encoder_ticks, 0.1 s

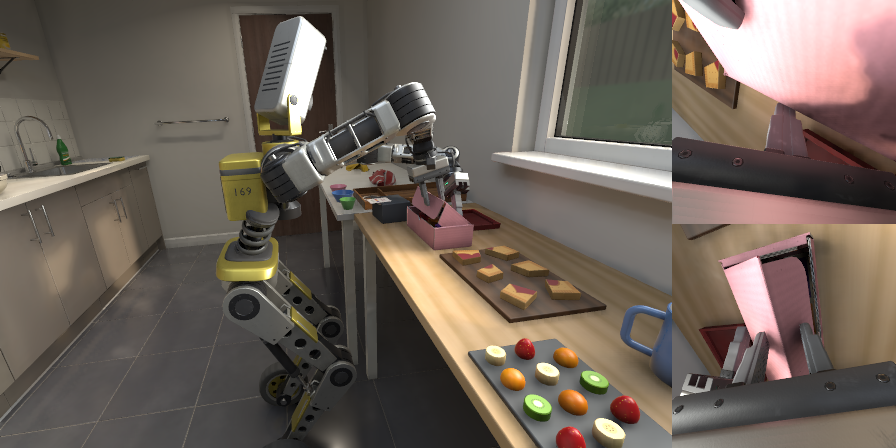R joints 118 15 -114 92 -76 70 -19, 488 -35 131, 24 0 -97, -97 0 -24, 37. L joints 88 7 -94 36 -51 75 23, 583 -13 69, -12 -61 -78, -3 79 -61, 0. Torso joints 313. Base. Camera 59 -967 405, 12 94 -33, 99 -15 -5
3395,2224,748,3091,1185,2846,1830,37,3045,2126,982,2461,1473,2902,2304,0,313,0,0,2048

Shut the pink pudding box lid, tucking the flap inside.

3409,2230,727,3141,1117,2801,1893,37,3044,2123,982,2456,1473,2905,2302,0,313,0,0,2048
